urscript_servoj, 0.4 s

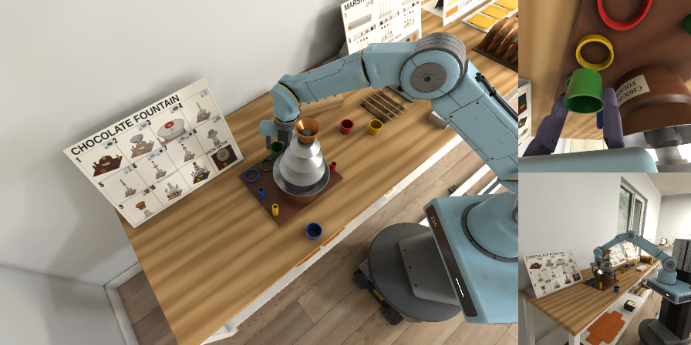R joints 40 55 13 72 -15 68 -127, 606 -298 860, 7 24 -97, -96 27 0, 44. Torso joints 489. Camera 659 190 1555, 4 -50 -87, -100 4 -7
servoj([0.6960, 0.9563, 0.2331, 1.2627, -0.2637, 1.1852, -2.2139])
rq_move(97)
set_torso([0.489])

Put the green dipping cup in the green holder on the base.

servoj([0.6392, 1.0601, 0.2774, 1.0761, -0.4119, 1.3658, -2.4724])
rq_move(131)
